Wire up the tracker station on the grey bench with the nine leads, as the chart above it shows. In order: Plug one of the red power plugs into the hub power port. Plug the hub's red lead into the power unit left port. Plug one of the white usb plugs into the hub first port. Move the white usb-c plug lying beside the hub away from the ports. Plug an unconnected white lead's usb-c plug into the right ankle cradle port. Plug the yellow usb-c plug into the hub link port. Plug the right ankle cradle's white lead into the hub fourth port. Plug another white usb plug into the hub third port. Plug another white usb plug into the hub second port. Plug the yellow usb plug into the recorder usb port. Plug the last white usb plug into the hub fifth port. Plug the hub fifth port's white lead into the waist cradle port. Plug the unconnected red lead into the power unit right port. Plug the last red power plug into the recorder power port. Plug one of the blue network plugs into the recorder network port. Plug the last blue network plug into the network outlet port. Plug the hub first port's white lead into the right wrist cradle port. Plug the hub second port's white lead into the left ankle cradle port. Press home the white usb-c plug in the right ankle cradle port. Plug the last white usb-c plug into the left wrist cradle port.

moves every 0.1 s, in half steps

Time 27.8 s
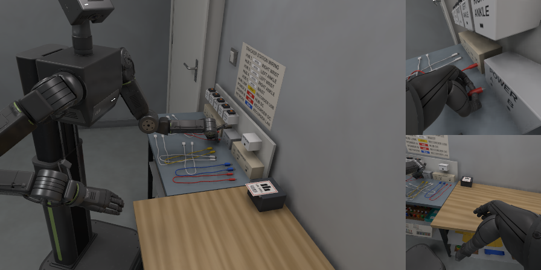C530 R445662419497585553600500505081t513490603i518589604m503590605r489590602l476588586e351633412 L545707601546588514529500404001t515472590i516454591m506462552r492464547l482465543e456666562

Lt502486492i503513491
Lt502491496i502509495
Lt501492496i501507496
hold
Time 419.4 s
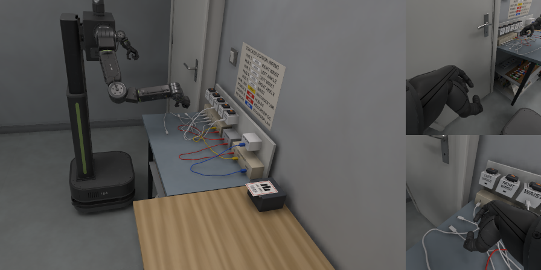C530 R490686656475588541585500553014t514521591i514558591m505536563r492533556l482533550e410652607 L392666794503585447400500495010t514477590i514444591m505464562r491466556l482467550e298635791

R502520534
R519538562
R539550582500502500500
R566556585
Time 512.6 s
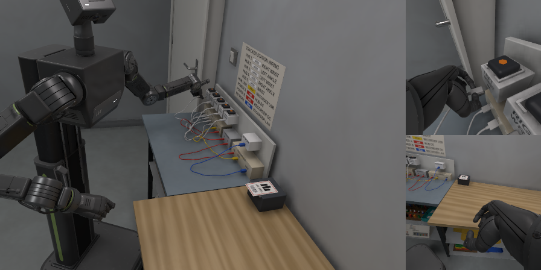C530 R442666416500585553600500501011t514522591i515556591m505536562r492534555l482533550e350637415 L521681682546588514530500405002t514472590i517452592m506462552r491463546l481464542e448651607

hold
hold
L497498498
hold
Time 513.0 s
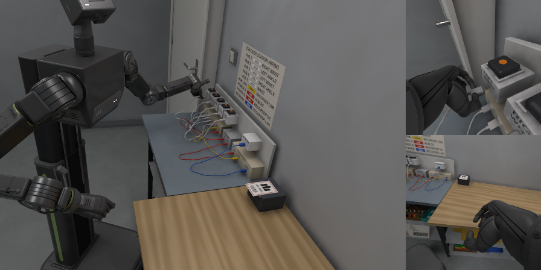C530 R442666416500585553600500501011t514522591i515556591m505536562r492534555l482533550e350637415 L521681682546588514530500405002t514472590i517452592m506462552r491463546l481465543e448651607

hold
hold
hold
hold
hold
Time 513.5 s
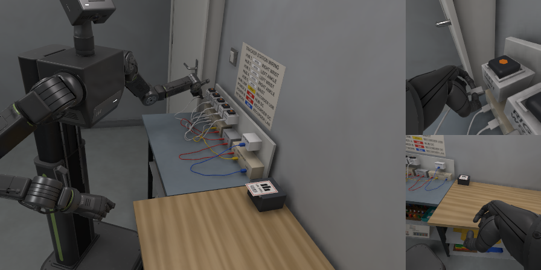C530 R442666416500585553600500501011t514522591i515556591m505536562r492534555l482533550e350637415 L521681682546588514530500405002t514472590i517452592m506462552r491463546l481465543e447651607

L500498500496494502500
L503498500490488503500
L506496499486484505500
L506496499484484505500
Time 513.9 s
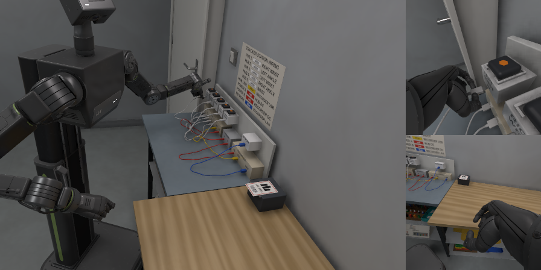C530 R442666416500585553600500501011t514522591i515556591m505536562r492534555l482533550e350637415 L522680682544589513535496407002t514472590i517452592m506462552r491463546l481465543e450650608

L507496500488488503500t502491496m500500501r500500501
L506498502493492502500
L504498501
hold
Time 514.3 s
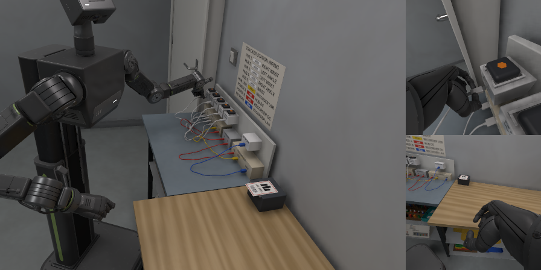C530 R443666416500585553600500501011t514522591i515556591m505536562r492534555l482533550e350637416 L523680682542590511540493408002t515472590i517452592m506462553r491463547l481465543e454647608

hold
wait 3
L500498500
L502498501t503490496
L504498501
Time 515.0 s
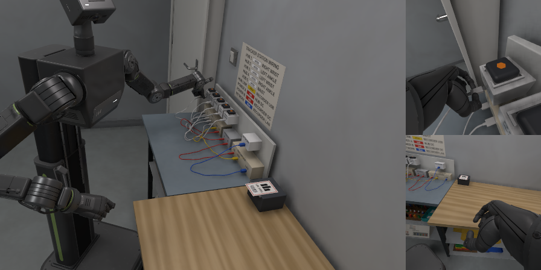C530 R442666416500585553600500501011t514522591i515556591m505536562r492534555l482533550e350637415 L523680682542590511540493408002t515472590i517452592m506462553r491463547l481465543e454647608

L504498501
L506498502500498500500t502489495i500511493
L507500500500496500500t503487493i501513491
L507500500t503485491i501515489
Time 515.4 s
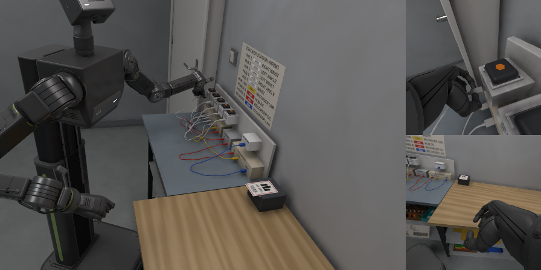C530 R442666416500585553600499501011t514522591i515556591m505536562r492534555l482533550e350637415 L524680682542590512541493409002t515472590i517452592m506462553r491463547l481465543e455647608

Lt504482490i501517488
Lt505480488i504518486
Lt505478486i505520485
hold
hold
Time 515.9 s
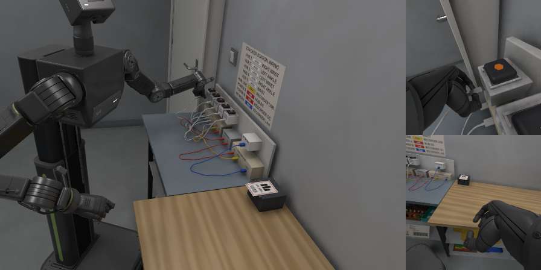C530 R442666416500585553600499501011t514522591i515556591m505536562r492534555l482533550e350637415 L524680682542590512541493409003t515473590i515452592m506462553r491463547l481465543e456646608

L500502500500502500500t505477485i505520484
L497502500500504500500i505521483
Lt505477484
hold
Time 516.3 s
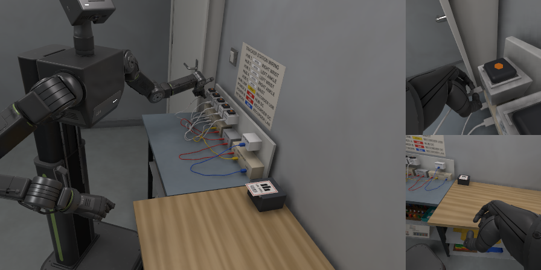C530 R442666416500585553600500501011t514522591i515556591m505536562r492534555l482533550e350637416 L524680682542590511540493408003t515473590i516452592m506462553r491463547l481465543e455647608

L500502500
L502502501
L503502502500496500500
L505502504500494500500
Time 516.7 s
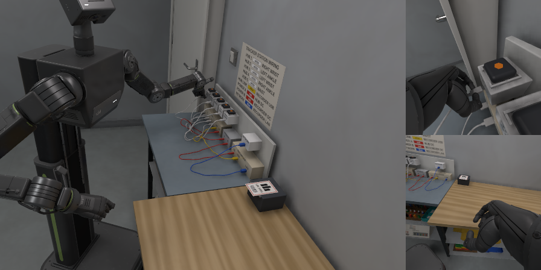C530 R442666416500585553600499501011t514522591i515556591m505536562r492534555l482533550e350637415 L524680682542590512540493409003t515472590i516452592m506462553r491463547l481465543e455647608

hold
hold
hold
hold
L500502503500508500500
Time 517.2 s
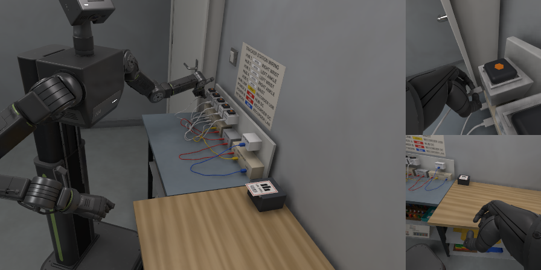C530 R442666416500585553600499501011t514522591i515556591m505536562r492534555l482533550e350637415 L524680682542590512542493409003t515472590i516452592m506462553r491463547l481465543e456646608

L496502502500516500500
L494502501
L493500500499510502500
hold
